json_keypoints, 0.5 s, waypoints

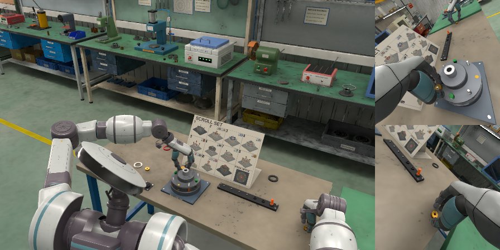R 565 -680 38, 0 0 -100, 99 16 0, 30, tips 21 33 154, 33 83 155, 9 83 155. L 739 -47 90, 0 0 -100, -31 95 0, 17, tips 26 -40 153, 34 -78 155, 9 -76 154. Base. Camera -525 -457 1104, 83 25 -50, 29 -96 0
{"right": {"points": [565.4, -680.3, 157.9, 540.2, -684.3, 37.9, 589.9, -676.1, 37.8], "thumb": [20.9, 32.6, 153.9], "index": [33.5, 83.2, 155.1], "middle": [9.1, 83.3, 154.6]}, "left": {"points": [739.3, -46.9, 209.9, 733.4, -29.4, 89.9, 744.8, -64.4, 89.9], "thumb": [26.0, -39.6, 153.3], "index": [34.1, -77.6, 155.0], "middle": [8.8, -76.0, 154.4]}, "base": [0.0, 0.0, 0.000]}

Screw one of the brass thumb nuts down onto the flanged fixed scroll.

{"right": {"points": [565.2, -679.5, 142.6, 539.7, -683.7, 22.7, 589.9, -675.4, 22.5], "thumb": [21.1, 32.7, 153.9], "index": [33.5, 83.3, 155.1], "middle": [9.1, 83.7, 154.6]}, "left": {"points": [738.8, -47.0, 210.5, 731.0, -22.4, 90.5, 746.7, -71.0, 90.4], "thumb": [23.6, -32.2, 153.0], "index": [33.6, -85.2, 154.0], "middle": [8.8, -84.6, 153.8]}, "base": [-0.1, -0.1, 0.000]}
